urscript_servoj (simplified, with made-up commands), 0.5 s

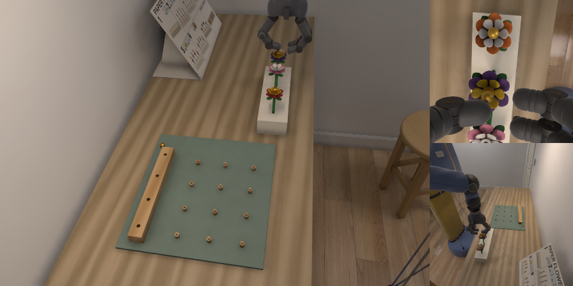R joints 99 60 -119 112 -69 -3 -52, 653 -420 196, 0 0 -100, -98 -22 0, 19, tips 0 -21 158, 15 20 160, -15 20 160. Torso joints 893. Base. Camera 427 574 817, 31 -63 -71, -92 -38 -6
servoj([1.7364, 1.0445, -2.0747, 1.9555, -1.2091, -0.0563, -0.9114])
rq_move(224)
set_thumb([0.000, -0.021, 0.158])
set_index([0.015, 0.020, 0.160])
set_middle([-0.015, 0.020, 0.160])
set_torso([0.893])
set_base([0.000, 0.000, 0.0000])

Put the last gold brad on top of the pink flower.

servoj([1.6921, 0.8506, -2.0352, 1.8332, -1.1928, -0.0157, -0.8459])
rq_move(210)
set_thumb([0.000, -0.026, 0.159])
set_index([0.015, 0.024, 0.160])
set_middle([-0.015, 0.024, 0.160])
set_torso([0.895])
set_base([0.000, 0.000, -0.0007])
